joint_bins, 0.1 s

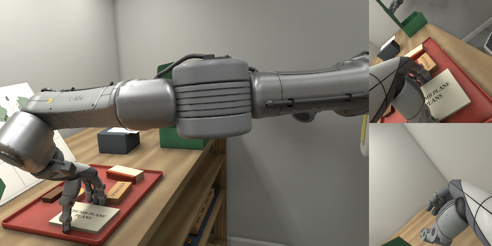R joints 46 34 -6 83 58 -47 66, 863 -258 1039, 37 89 -27, 92 -38 0, 37, tips 14 25 134, 25 77 135, 6 78 135, -11 78 131. L joints 63 79 -69 63 136 -77 -86, 614 558 869, 1 -2 -100, -25 97 -2, 89, tips 10 3 134, 25 -102 135, 6 -103 135, -11 -105 131. Torso joints 634. Base. Camera 87 921 1226, 55 -79 -26, -83 -56 -4

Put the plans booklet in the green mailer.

128 128 128 128 128 128 128 89 128 128 128 128 128 128 128 128 128 128 128 128 128 128 128 128 128 128 128 172 128 129 128 128 130 128 128 125 128 128 127 128 128 128 128 128
